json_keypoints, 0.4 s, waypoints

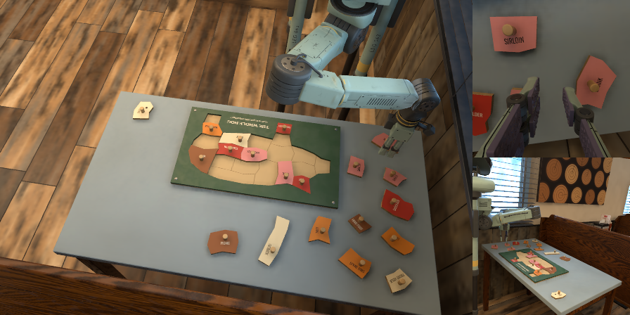R 475 195 83, 0 0 -100, -98 18 0, 28. Base. Camera 1175 -182 1069, -51 -8 -86, -16 99 0
{"arm": {"points": [475.6, 194.6, 203.0, 499.1, 190.3, 82.9, 451.7, 199.1, 83.0]}, "base": [0.0, 0.0, 0.000]}

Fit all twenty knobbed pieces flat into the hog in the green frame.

{"arm": {"points": [532.7, 231.6, 179.3, 555.5, 224.8, 59.2, 509.1, 238.4, 59.4]}}
